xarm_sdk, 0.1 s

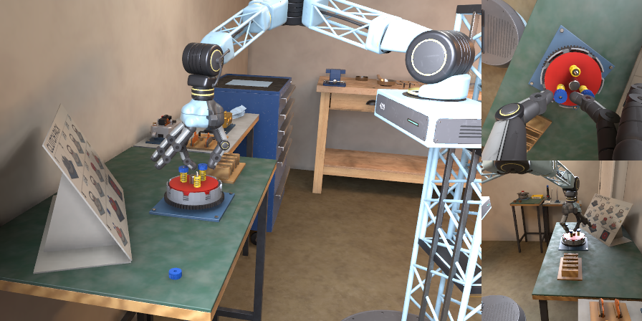R 682 -10 969, 0 -1 -100, 97 26 0, 29, tips 0 -28 176, 30 122 159, 0 25 178, -30 125 157. Base. Camera 664 1191 1353, -7 -95 -30, -100 6 3
arm.set_servo_cartesian([681.8, -9.7, 968.5, 179.8, 0.4, 104.9])
arm.set_gripper_position(164)
arm.move_thumb(0.0, -28.0, 176.1)
arm.move_index(30.3, 122.2, 159.3)
arm.move_middle(0.0, 24.7, 177.7)
arm.move_ring(-30.3, 124.7, 156.8)
base.move(0.0, 0.0, 0.0)

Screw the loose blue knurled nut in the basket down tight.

arm.set_servo_cartesian([681.4, -9.8, 967.7, 179.8, 0.4, 119.7])
arm.set_gripper_position(163)
arm.move_thumb(0.0, -27.9, 176.2)
arm.move_index(30.3, 125.4, 156.1)
arm.move_middle(0.0, 24.8, 177.7)
arm.move_ring(-30.3, 124.5, 157.4)
